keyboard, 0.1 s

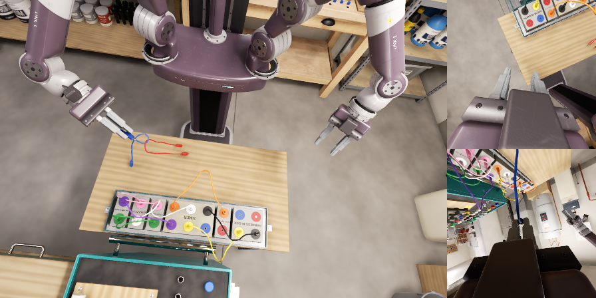R -205 547 288, 72 56 -41, 55 -10 83, 10. L 380 580 294, -28 89 -35, -77 1 64, 44. Base. Camera 873, 10 90 42, 99 -11 0

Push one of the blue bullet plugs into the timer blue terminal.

R> d4 r24 s2 i3 e3 l2 x10
